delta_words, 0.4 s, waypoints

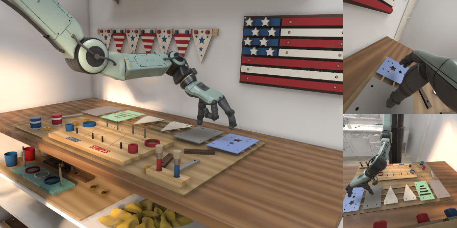R 165 301 1078, 22 97 8, 76 -12 -63, 115, tips 19 -13 147, 30 125 149, 8 126 150, -14 48 80. Base. Camera 380, 0 24 97, 100 -2 0

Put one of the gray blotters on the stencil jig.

R left 1 down 36 near 5 tipaway 0t500500500r500500500 B500500500
